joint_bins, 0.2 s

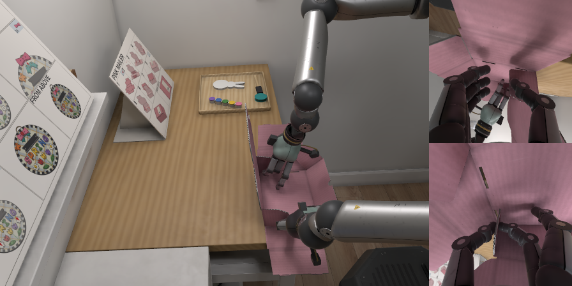R joints 91 7 -120 89 -72 -19 92, 555 -86 42, 31 -24 -92, 16 97 -20, 0, tips 0 -13 142, 23 62 148, 0 1 142, -23 21 147. L joints 71 53 -101 90 -35 27 -43, 519 145 51, 0 -74 -67, 99 9 -9, 35, tips 0 27 145, 23 -26 147, 0 -26 146, -23 -26 146. Torso joints 770. Base. Camera 700 901 890, 2 -80 -60, -100 1 -6

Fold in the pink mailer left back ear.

128 124 127 123 125 130 124 0 128 128 128 128 128 128 128 128 128 128 128 128 133 140 122 127 122 136 104 74 128 128 128 128 128 128 128 128 128 128 128 128 128 128 128 128
